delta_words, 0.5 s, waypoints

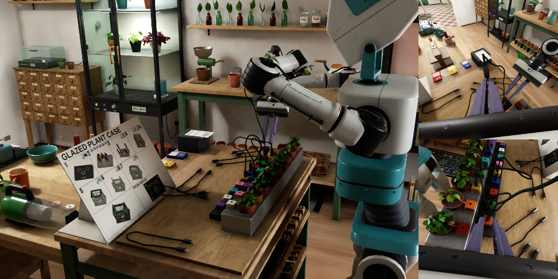R 222 614 1710, -23 77 -59, -93 0 36, 20. L 168 400 1598, -40 61 69, 80 -14 59, 4. Base. Camera 721, -1 33 94, 100 3 0

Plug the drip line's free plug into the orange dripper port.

R right 2 up 97 away 22 cw 4 tipright 10 open 12 L left 1 down 19 away 14 tipaway 1 ccw 1 close 4 B500500500
